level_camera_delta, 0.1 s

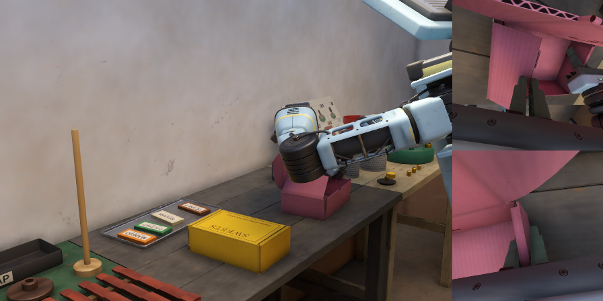R 321 549 1641, -42 87 27, 55 0 84, 9. L 250 431 1461, 21 92 32, 50 -38 78, 6. Base. Camera 572, 0 24 97, 100 2 0

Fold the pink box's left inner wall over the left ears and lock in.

R500507500500499501497 L468487457493500505494
